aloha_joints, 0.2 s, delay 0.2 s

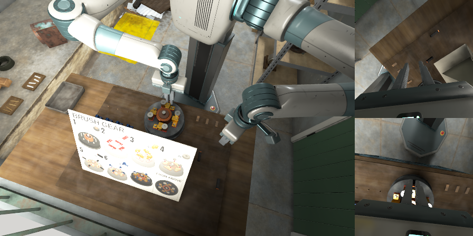R joints 89 4 -99 116 -95 82 92, 409 85 83, 0 0 -100, -34 94 0, 9. L joints 115 71 -117 128 -86 83 -43, 450 381 163, 0 0 -100, 99 -14 0, 33. Torso joints 728. Base. Camera 729 333 746, -37 -23 -90, -58 81 3
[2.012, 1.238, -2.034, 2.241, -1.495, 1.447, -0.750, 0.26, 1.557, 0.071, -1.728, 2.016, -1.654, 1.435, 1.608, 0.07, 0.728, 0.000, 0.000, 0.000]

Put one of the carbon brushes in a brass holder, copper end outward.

[2.011, 1.238, -2.034, 2.240, -1.494, 1.447, -0.751, 0.18, 1.557, 0.070, -1.727, 2.012, -1.651, 1.436, 1.603, 0.16, 0.728, 0.000, 0.000, 0.000]
